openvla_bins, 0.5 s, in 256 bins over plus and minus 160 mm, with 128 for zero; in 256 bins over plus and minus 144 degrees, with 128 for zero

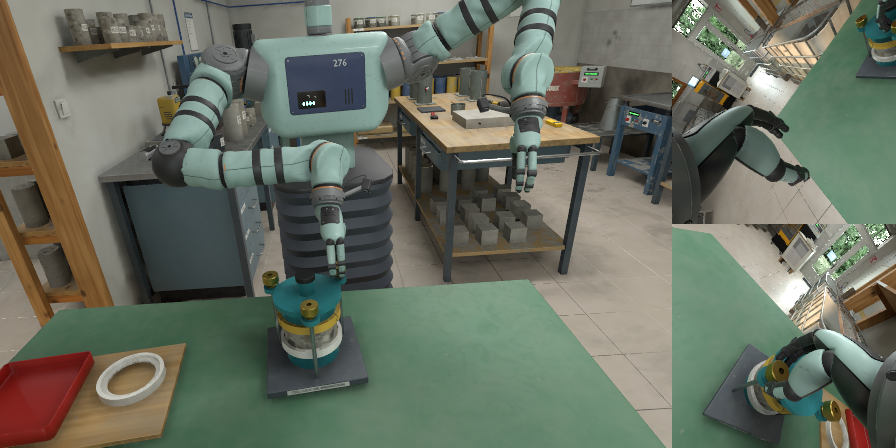R 3 80 775, 7 91 42, -2 42 -91, 31, tips 13 18 105, 20 61 105, 5 61 105. L 344 -83 772, 6 91 42, 18 -42 89, 55, tips 13 -5 105, 20 -73 106, 5 -73 105. Base. Camera 574, -7 -91 -42

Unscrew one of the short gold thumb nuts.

128 127 128 128 127 127 34 129 132 128 128 124 128 128 124 128 128 128 128 128 128 128 177 128 128 128 128 128 128 128 128 128 128 128 128
